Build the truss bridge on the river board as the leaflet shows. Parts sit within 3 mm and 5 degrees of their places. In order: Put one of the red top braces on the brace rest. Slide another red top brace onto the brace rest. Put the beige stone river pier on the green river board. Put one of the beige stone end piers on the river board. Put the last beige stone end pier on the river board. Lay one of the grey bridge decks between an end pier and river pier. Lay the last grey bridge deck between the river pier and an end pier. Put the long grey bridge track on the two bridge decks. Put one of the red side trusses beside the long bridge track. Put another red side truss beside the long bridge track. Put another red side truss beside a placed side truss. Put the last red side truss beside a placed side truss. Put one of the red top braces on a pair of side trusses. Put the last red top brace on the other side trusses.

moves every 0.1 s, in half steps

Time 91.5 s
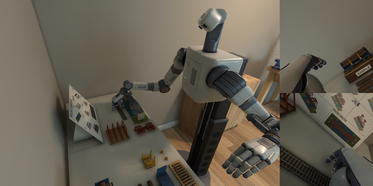C530 R454689504500600500410500457048t515503625i515590626m506544574r490540566l478540559e555649532 L577612319447582477574558534096t515512623i521394624m504394625r487393622l472396602e665629391

R496508498
R491504496
R484500493
R483500491
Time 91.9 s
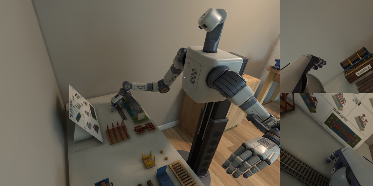C530 R452690503500600500410500457048t515503625i515590626m506544574r490540566l478540559e553649531 L577612319447582477574558534096t515512623i521394624m504394625r487393622l472396602e665629391

R484500493
R488500495
R494500497
hold
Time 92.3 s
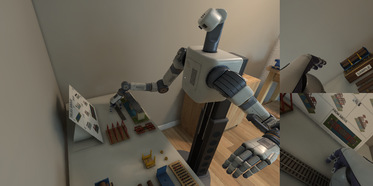C530 R450690502500600500410500457049t515503625i515590626m506544574r490540566l478540559e551649530 L577612319447582477574558534096t515512623i521394624m504394625r487393622l472396602e665629391

R499500498
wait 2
R501496502499500498500t500504497i499494491
R504492502497500499500t501510490i500489483
R505488504496500498500t501512483i501490483
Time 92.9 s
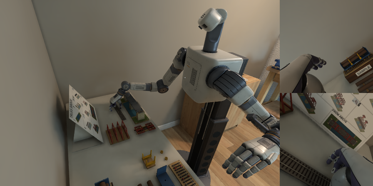C530 R450690502501600499410500457044t515506623i515585622m506544574r490540566l478540559e551648530 L577612319447582477574558534096t515512623i521394624m504394625r487393622l472396602e665629391

R507492505494500497500i500498492
R507492505494500497500t499501492i500499497
R509496504494500497500t499499500
R511496503496500498500t499503501i501494497m500500498r500500498l501500499
